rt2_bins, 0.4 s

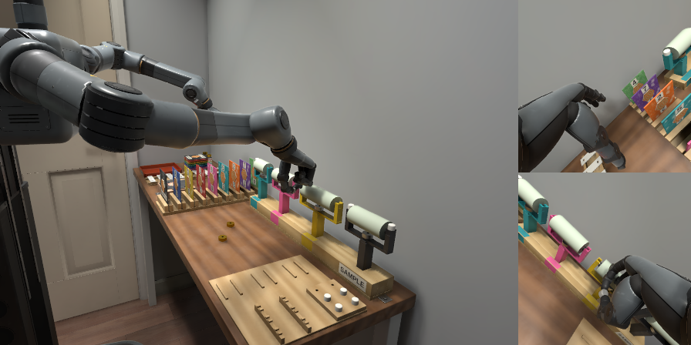R 657 -208 170, -1 0 -100, 93 37 0, 2, tips 17 32 107, 25 57 109, 6 44 64, -13 42 57. L 564 361 208, 0 0 -100, -100 -2 0, 96, tips 17 13 122, 29 -106 123, 6 -107 125, -18 -107 121. Base. Camera 325 -981 476, 28 92 -29, 96 -28 2

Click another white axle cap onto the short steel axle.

0 133 197 146 128 129 99 255 128 128 128 128 128 128 128 128 128 128 128 128 128 128 128 128 128 128 0 128 128 128 128 128 128 128 128 128 128 128 128 128 128 128
